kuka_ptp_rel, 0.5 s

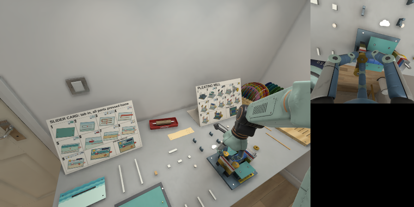R joints 27 8 119 6 44 59, 340 -174 126, 1 -1 -100, 1 -100 1, 21, tips 0 -19 146, 16 8 146, -16 9 146. Torso joints 227. Base. Camera 62 202 668, 79 -8 -60, -10 -100 0

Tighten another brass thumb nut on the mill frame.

PTP_REL {A1 0.14, A2 0.15, A3 -0.19, A4 0.12, A5 0.35, A6 57.78}
GRIP(6.0)
